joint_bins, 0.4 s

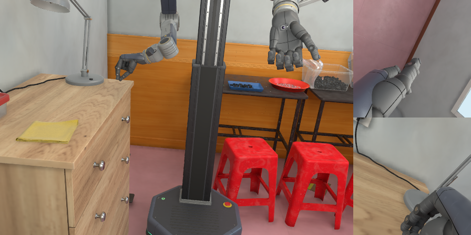R joints 3 -35 -8 107 -65 -90 123, 188 -373 1012, 9 -44 -89, -25 -88 41, 0, tips 16 41 124, 24 50 125, 6 49 125, -10 41 61, -21 40 55. L joints -41 90 108 72 140 37 -93, 749 134 1276, 94 -33 2, -12 -27 96, 0, tips 65 -96 79, 23 -80 105, 5 -84 111, -13 -78 106, -32 -69 91. Torso joints 836. Camera 1514 -71 1371, -93 -4 -36, -7 100 6

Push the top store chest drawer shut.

134 102 158 129 133 148 146 0 128 128 128 128 128 128 128 128 128 128 128 128 128 128 128 128 128 128 128 128 128 128 0 128 128 128 128 128 128 128 128 128 128 128 128 128 128 128 128
